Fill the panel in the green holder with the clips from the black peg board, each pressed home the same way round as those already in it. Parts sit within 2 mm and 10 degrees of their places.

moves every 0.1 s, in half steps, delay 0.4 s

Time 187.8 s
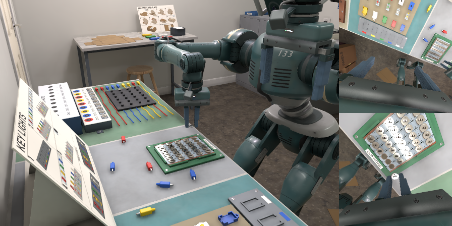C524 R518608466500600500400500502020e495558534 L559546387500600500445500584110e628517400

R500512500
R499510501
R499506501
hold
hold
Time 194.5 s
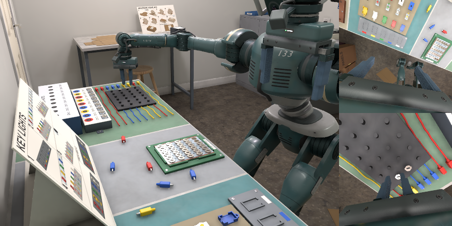C524 R442610593500600499401501514026e514563614 L559546387500600500445500584110e628517400

hold
R500500500
R500502500
R500510500
R501518501
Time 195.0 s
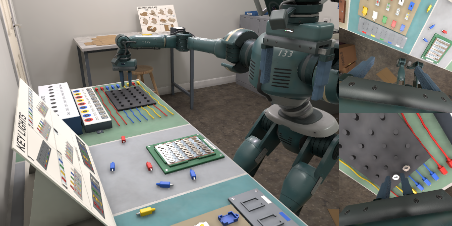C524 R442612593500600500401500514026e514563614 L559546387500600500445500584110e628517400

R500518500
R500512500
R500506500
R500502500500500500474
hold
hold
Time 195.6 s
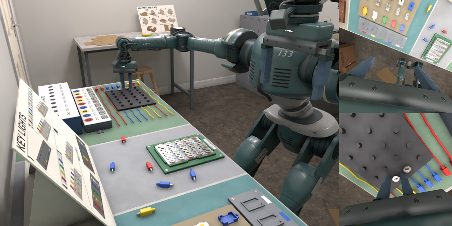C524 R442615594500600500401500514026e514564614 L559546387500600500445500584110e628517400

hold
hold
R500492500
R502480496500498500500
R509472483500488500500
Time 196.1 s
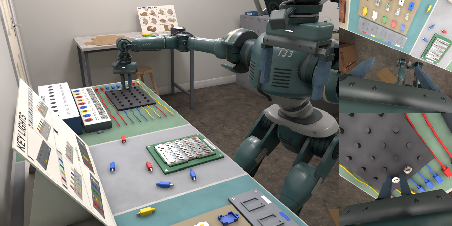C524 R442616594500600500401500514021e514564614 L559546387500600500445500584110e628517400

R518470467500474500500
R534472440500456500500
R551472414500438500500
R562478397501428499500
R566486389500426497500
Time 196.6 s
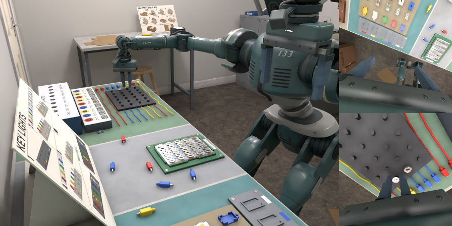C524 R443611591500600500400500507020e515563614 L559546387500600500445500584110e628517400

R569494383499424499500
R569498383499424499500
R570500382500424497500
R567502385500424497500e460496455 Le500500500
R567502382499422499500e456494445
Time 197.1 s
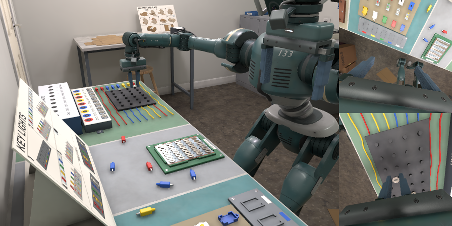C524 R459605565499600501415500447020e514563614 L559546387500600500445500584110e628517400

R567500382499424499500e454496434
R569500383499426499500
R569500383499426499500
R567500387499426499500
R568500386500424500500
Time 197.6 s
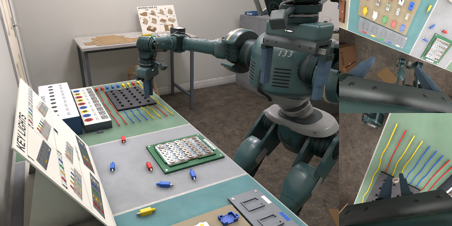C524 R476605536500600500466500406020e505563604 L559546387500600500445500584110e628517400

R569500383500424500500
R569502383500424500500e482496376
R567508385499426499500e492496378
R566512386499426499500
R563518394500426500500
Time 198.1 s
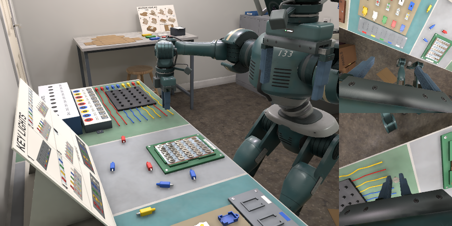C524 R498605501500600501544501410020e492563571 L559546387500600500445500584110e628517400

R555522410500430500500
R539522436497446500500
R521520464497464500500
R508518485500480500500
R502516496
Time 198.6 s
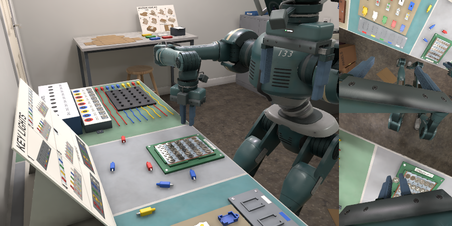C524 R514608473500600501590500456020e492563543 L559546387500600500445500584110e628517400

R500512500
R500510500
hold
hold
hold
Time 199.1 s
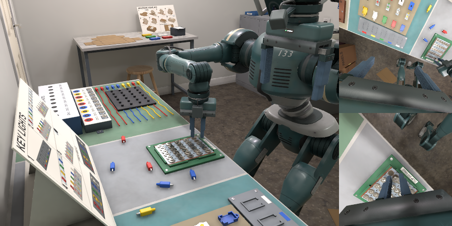C524 R520614463500600500599500486020e495566533 L559546387500600500445500584110e628517400

R497504500
R496506501500498500500
R497508500
R500506500
R500504500
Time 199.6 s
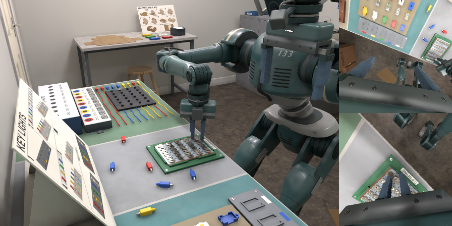C524 R520615463500600500599500486020e495566533 L559546387500600500445500584110e628517400

R500502500500500500510
R500502500500500500504
hold
R499496501
R499490501
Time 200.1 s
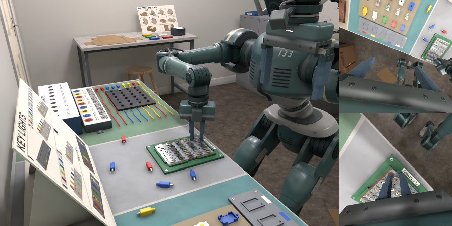C524 R520616463500600500599500486021e495567533 L559546387500600500445500584110e628517400

R500490500
hold
hold
R499500499500500500487
hold
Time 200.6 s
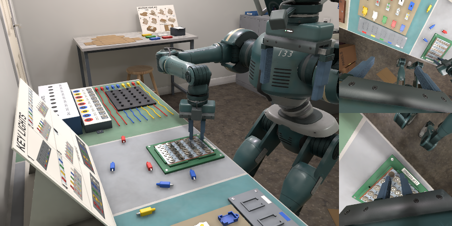C524 R520615463500600500599500486024e495566533 L559546387500600500445500584110e628517400

hold
hold
hold
R501506501
R501514501
R500520500
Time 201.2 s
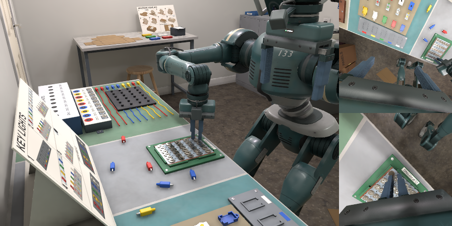C524 R519614463500600500599500486011e495566533 L559546387500600500445500584110e628517400

R500528500
R500528500
hold
hold
hold
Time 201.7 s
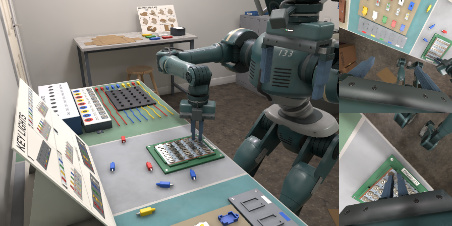C524 R520615463500600499599500486011e495567533 L560546387500600500445500584110e628517400

R500506500
R497486503501502499515
R490470512500512500500
R481462529500524500500
R463468554500542500500
R447474578500558500500
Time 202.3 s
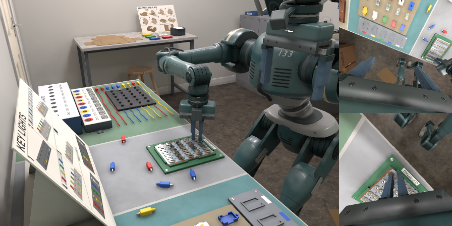C524 R520615463500600500599500486011e495567533 L559546387500600500445500584110e628517400

R436478593500566500500
R432486600500568500500
R431494601500570500500
R431498601500570500500
R432500603501568499500
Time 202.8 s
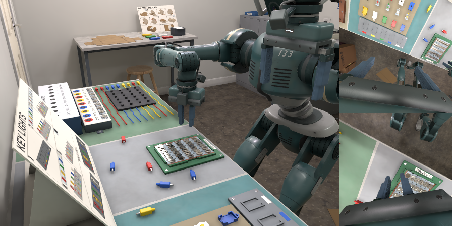C524 R510607477500600500587500451026e492563546 L559546387500600500445500584110e628517400

R430500604501568499500
R431500601501570501500e527496590
R431502601501570501500e533494584
R432502600500568500500e536498573
R430500604500568500500e536500565
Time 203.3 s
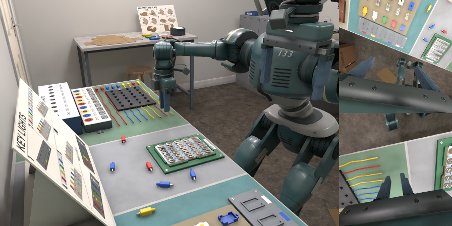C524 R489605508501600500532499405026e494564582 L559546387500600500445500584110e628517400

R432500603501568501500e535498555
R431500601501570501500
R431500601501570501500
R432500600500568500500
R431502601500568500500
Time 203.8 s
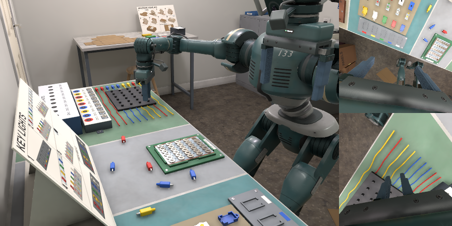C524 R469605536500600500466500406026e504563602 L559546387500600500445500584110e628517400

R431502601501568501500
R432506600501568501500
R433510599501568501500
R438514592501566501500
R447516578501562501500
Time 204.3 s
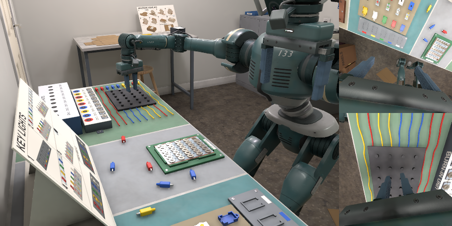C524 R450605565500600500414500449026e509563609 L559546387500600500445500584110e628517400

R460518554501550501500
R476518530501534501500
R487514512501516501500
R496510501501504501500
R499506499
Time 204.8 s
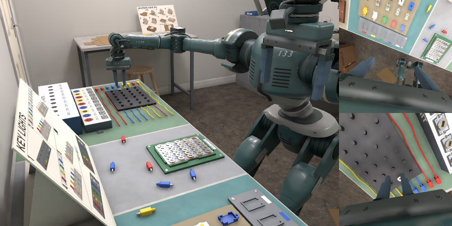C524 R435609587501600499400501503026e507563606 L559546387500600500445500584110e628517400

R500502500
hold
hold
R501512499
R501520499
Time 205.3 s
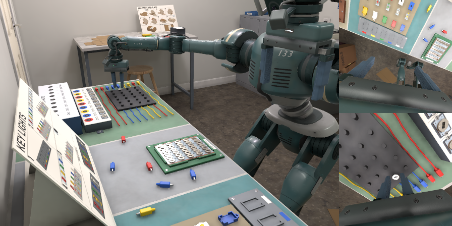C524 R433612590500600500401500514026e506564604 L559546387500600500445500584110e628517400

R500518500
R500512500
hold
R500504500500500500474
R500502500
hold
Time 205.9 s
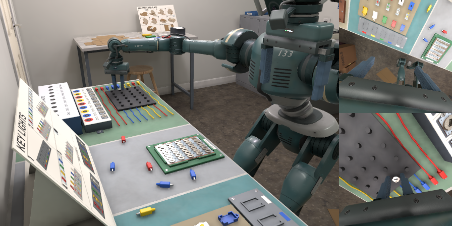C524 R433615589500600500401500514026e506565605 L559546387500600500445500584110e628517400

hold
R500498500
R500490500
R502480496500498500500
R510474485500488500500
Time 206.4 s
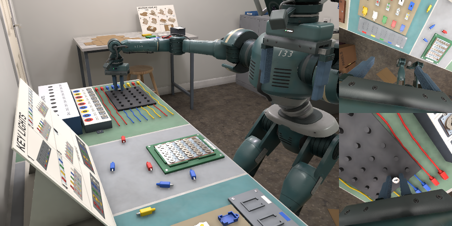C524 R433616589500600500401500514021e506565605 L559546387500600500445500584110e628517400

R521470469500474500500
R538470442500454500500
R555472418499438499500e514488517 Le500500500
R565478403499428499500
R572486396500426497500
